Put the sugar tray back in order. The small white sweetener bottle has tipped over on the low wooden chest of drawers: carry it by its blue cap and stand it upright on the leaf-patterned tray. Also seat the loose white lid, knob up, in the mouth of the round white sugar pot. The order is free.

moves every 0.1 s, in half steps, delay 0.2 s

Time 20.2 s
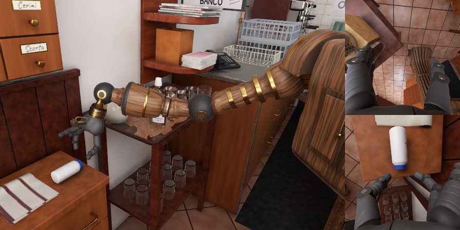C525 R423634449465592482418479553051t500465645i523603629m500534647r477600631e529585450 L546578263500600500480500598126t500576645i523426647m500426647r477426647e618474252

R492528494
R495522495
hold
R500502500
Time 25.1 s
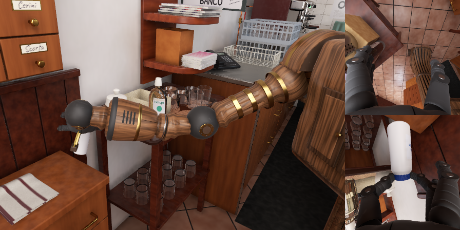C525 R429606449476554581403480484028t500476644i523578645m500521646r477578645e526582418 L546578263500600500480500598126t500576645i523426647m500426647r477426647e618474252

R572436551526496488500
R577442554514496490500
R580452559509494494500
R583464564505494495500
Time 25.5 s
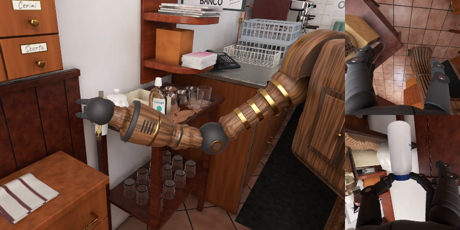C525 R443591459476536590403495476028t500476644i523578645m500521646r477578645e536597420 L546578263500600500480500598126t500576645i523426647m500426647r477426647e618474252

R578482561503496495500
R571502555501496498500
R553520543501496498500
R536528529500498498500
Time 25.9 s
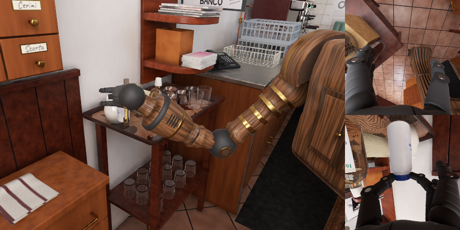C525 R460585472473534590404499471028t500476644i523578645m500521646r477578645e547608433 L546578263500600500480500598126t500576645i523426647m500426647r477426647e618474252

R520522514500498498500
R507508504500500500500
hold
hold
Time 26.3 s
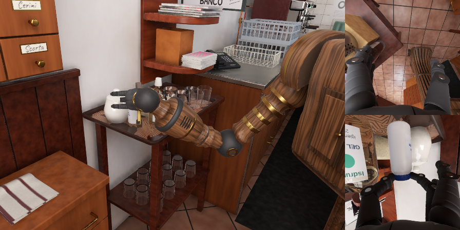C525 R467590478471534589405500469028t500476644i523578645m500521646r477578645e556614443 L546578263500600500480500598126t500576645i523426647m500426647r477426647e618474252

R502514500
R502528500
R501532498
R501526498
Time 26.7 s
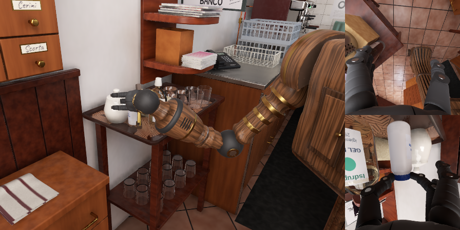C525 R467591478471535589405500470028t500476644i523578645m500521646r477578645e556614443 L546578263500600500480500598126t500576645i523426647m500426647r477426647e618474252

R502522500
R502516500
R500508500
R500502500
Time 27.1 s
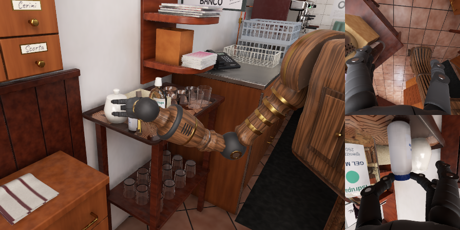C525 R468598477471534589405500470028t500476644i523578645m500521646r477578645e559616442 L546578263500600500480500598126t500576645i523426647m500426647r477426647e618474252

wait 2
Rt500523491m500465484
Rt500508497m500487496
Rt500499500m500501500
Rt500498500m500502500
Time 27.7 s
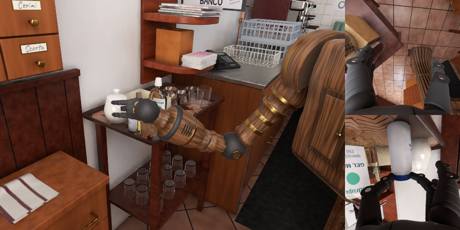C525 R468599477471534589405500469028t500476644i523578645m500521646r477578645e560616442 L546578263500600500480500598126t500576645i523426647m500426647r477426647e618474252

Rt500497500m500503500
Rt500496500m500503500
Rt500492500i500512493m500508500r500512494
Ri500514492m500506500r500514492
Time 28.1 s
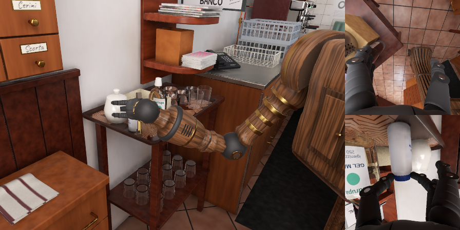C525 R468599477471535589405500469035t500473644i523578645m500525647r477578645e560616442 L546578263500600500480500598126t500576645i523426647m500426647r477426647e618474252

Rt500496501i500516491r500517490
Ri500515490r500515490
Ri500511492r500512492
Ri500507494r500507494
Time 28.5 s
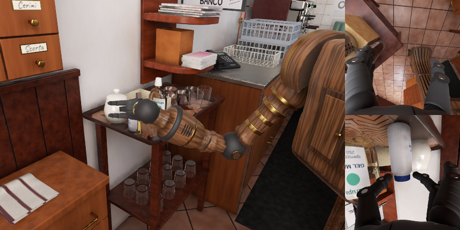C525 R468599477471535589405500469047t500466645i523593637m500531647r477592637e560616442 L546578263500600500480500598126t500576645i523426647m500426647r477426647e618474252

Rr500503497
Ri500502498r500503497
Ri500503497
R501498498t500497500m500504500r500504496
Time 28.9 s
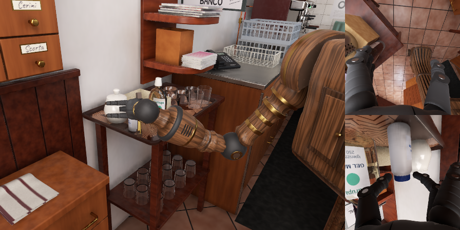C525 R468599477471535589405500469047t500466645i523600632m500531647r477599632e560616442 L546578263500600500480500598126t500576645i523426647m500426647r477426647e618474252

R505488488t500488500m500513500r500504496
R509474475
R512462462
R514456454
R516454447
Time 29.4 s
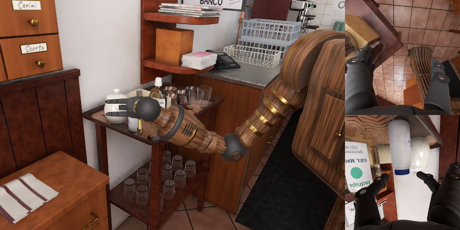C525 R469595473471535589405500469066t500458645i523600631m500542647r477600632e559616440 L546578263500600500480500598126t500576645i523426647m500426647r477426647e618474252

R516456445
R514460445
R512464448
R510470455
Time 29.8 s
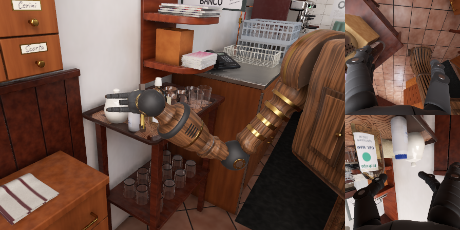C525 R472587463471535589405500469071t500455645i523600631m500544647r477600632e557616427 L546578263500600500480500598126t500576645i523426647m500426647r477426647e618474252

R506478466
R504488483
hold
hold
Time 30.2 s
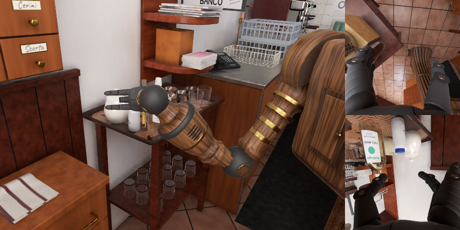C525 R474580453471535589405500469071t500455645i523600631m500544647r477600632e556613414 L546578262500600500480500598126t500576645i523426647m500426647r477426647e618474252

hold
hold
hold
hold
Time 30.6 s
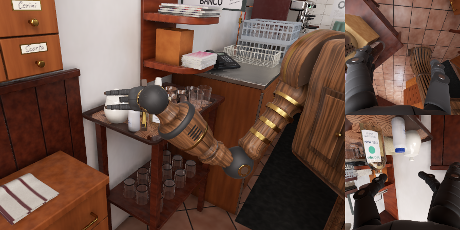C525 R474580453471535589405500469071t500455645i523600631m500544647r477600632e556613413 L546578263500600500480500598126t500576645i523426647m500426647r477426647e618474252

hold
hold
R500498500
hold
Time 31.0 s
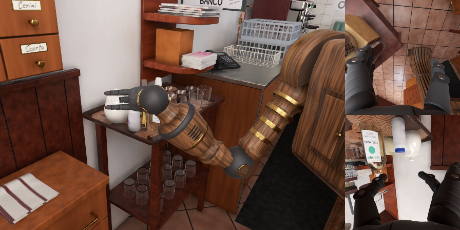C525 R474580453471535589405500469071t500455645i523600631m500544647r477600632e556613413 L546578263500600500480500598126t500576645i523426647m500426647r477426647e618474252

hold
hold
hold
hold
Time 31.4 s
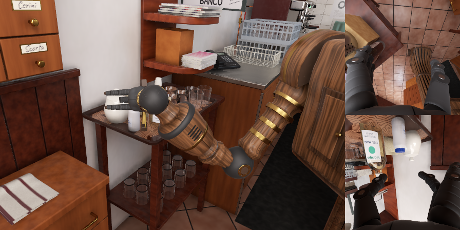C525 R474580453471535589405500469071t500455645i523600631m500544647r477600632e556613413 L546578263500600500480500598126t500576645i523426647m500426647r477426647e618474252

done
